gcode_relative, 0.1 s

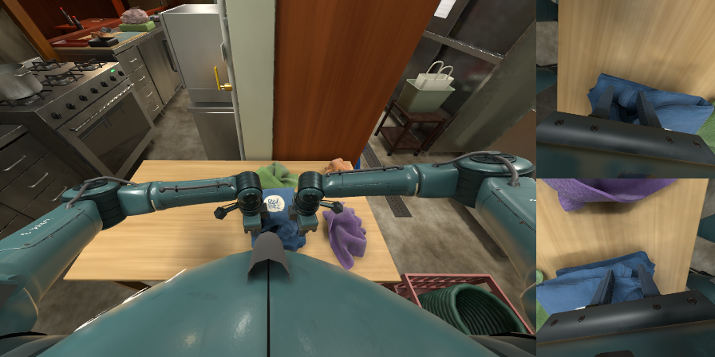R 376 -104 862, 0 -1 -100, -99 -11 0, 40. L 375 47 862, 0 0 -100, 99 10 0, 39. Base. Head 0 49. Camera 107 0 1409, 66 0 -75, 0 -100 0

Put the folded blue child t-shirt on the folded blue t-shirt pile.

T1 G91 G1 X0.5 Y0.0 Z-4.2 A0.0 B0.0 C0.0 S39.8
T2 G91 G1 X0.2 Y0.0 Z-3.8
